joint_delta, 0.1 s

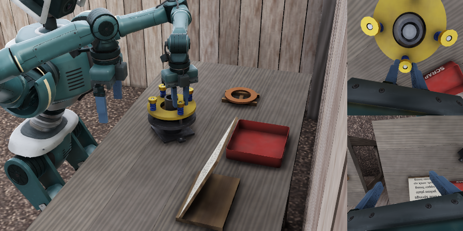R joints 152 55 -122 102 -55 105 -148, 376 -299 349, -1 -1 -100, -16 99 0, 110. L joints 104 32 -97 107 -78 87 -156, 420 93 156, 0 -1 -100, 77 64 0, 27. Torso joints 384. Base. Camera 861 -1167 898, -30 81 -51, 94 33 -3

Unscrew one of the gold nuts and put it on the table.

L500500500500500500505493
